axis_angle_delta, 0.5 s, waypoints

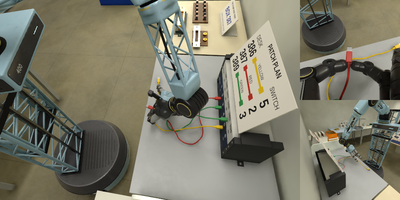R 583 -80 927, -45 44 -78, 58 80 12, 6, tips 0 -18 158, 30 105 172, 0 11 160, -30 98 175. Camera 586 -493 1625, -2 55 -83, 99 -11 -9

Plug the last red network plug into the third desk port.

position: 4.3 0.3 4.7; rotation: -0.02 0.04 -1.00 33.5; gripper: 0.0; thumb: 0.0 1.4 -0.9; index: 0.0 0.2 -0.2; middle: 0.0 -2.1 -1.4; ring: 0.0 0.0 0.0
